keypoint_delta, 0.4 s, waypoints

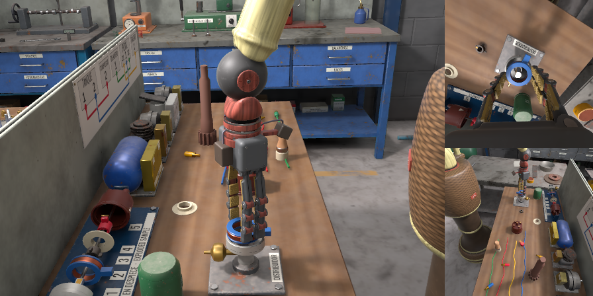R 23 470 713, -1 100 0, 43 1 -90, 62. Camera 1391, -1 41 91, 100 3 0

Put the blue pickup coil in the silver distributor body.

R504504504505500489495500511
